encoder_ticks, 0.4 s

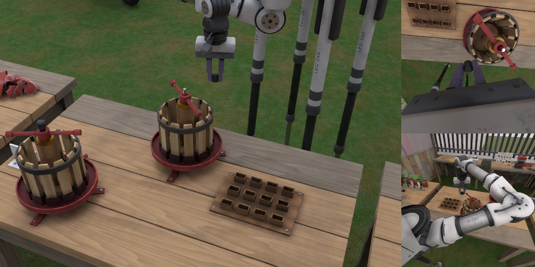R joints 44 105 -71 121 -67 97 35, 594 132 329, 0 0 -100, 73 -69 0, 21. Torso joints 664. Base. Camera 1329 1016 1016, -48 -62 -62, -79 61 -1
2549,3247,1240,3428,1291,3156,2443,21,664,0,0,2048

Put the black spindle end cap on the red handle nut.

2603,3227,1197,3332,1236,3169,2146,0,665,0,0,2048
